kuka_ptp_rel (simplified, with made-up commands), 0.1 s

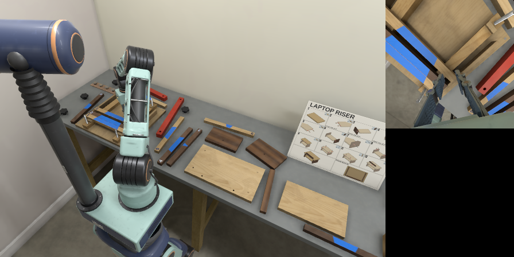R joints -23 42 28 93 -24 51 0, 423 368 99, 0 0 -100, 87 -49 0, 34. Torso joints 401. Base. Camera -328 -409 991, 64 34 -68, 48 -88 2

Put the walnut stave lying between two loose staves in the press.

PTP_REL {A1 1.63, A2 -1.93, A3 -1.28, A4 3.26, A5 1.35, A6 -1.88, A7 2.93}
